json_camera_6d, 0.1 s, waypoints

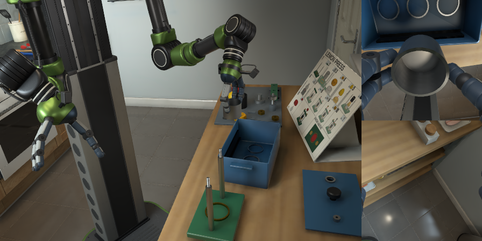R -248 81 748, 36 90 -25, -71 8 -70, 126, tips 0 -75 146, 12 74 147, -12 74 147. L 167 -54 1086, 9 87 49, -53 46 -72, 52, tips 0 34 145, 12 -35 147, -12 -35 147. Base. Camera 707, -9 -88 -47
{"right": {"position": [-0.248, 0.081, 0.748], "rotation": [0.613, -0.425, -0.666, -0.706, 0.085, -0.703], "gripper": 0.126, "thumb": [0.000, -0.075, 0.146], "index": [0.012, 0.074, 0.147], "middle": [-0.012, 0.074, 0.147]}, "left": {"position": [0.167, -0.054, 1.086], "rotation": [0.845, 0.188, -0.500, -0.526, 0.458, -0.717], "gripper": 0.052, "thumb": [0.000, 0.034, 0.145], "index": [0.012, -0.035, 0.147], "middle": [-0.012, -0.035, 0.147]}, "base": [0.000, 0.000, 0.000]}

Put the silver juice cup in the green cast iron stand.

{"right": {"position": [-0.247, 0.081, 0.748], "rotation": [0.612, -0.424, -0.668, -0.706, 0.088, -0.703], "gripper": 0.126, "thumb": [0.000, -0.075, 0.146], "index": [0.012, 0.074, 0.147], "middle": [-0.012, 0.074, 0.147]}, "left": {"position": [0.131, -0.020, 0.980], "rotation": [0.775, 0.244, -0.583, -0.625, 0.426, -0.653], "gripper": 0.038, "thumb": [0.000, 0.024, 0.144], "index": [0.012, -0.027, 0.146], "middle": [-0.012, -0.027, 0.146]}, "base": [0.000, 0.000, -0.001]}
